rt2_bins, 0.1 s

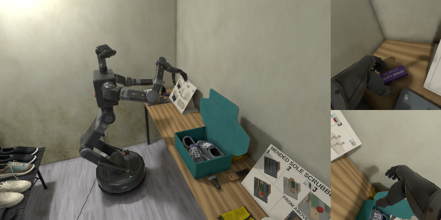R 581 -246 1212, 20 -41 -89, 98 7 18, 82, tips 15 -2 125, 21 95 125, 4 95 125, -12 96 121, -28 95 107. L 659 428 827, 27 -14 -95, -62 -78 -6, 60, tips 15 -10 124, 21 -84 126, 4 -84 125, -12 -85 122, -28 -87 109. Base. Camera -8 -1624 1762, 28 83 -48, 95 -32 -2

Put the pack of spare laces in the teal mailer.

0 128 128 128 128 128 128 36 128 128 128 128 128 128 128 128 128 128 128 128 128 128 128 128 128 126 128 128 128 95 128 128 128 128 128 128 128 128 128 128 128 128 128 128 128 128 128 128
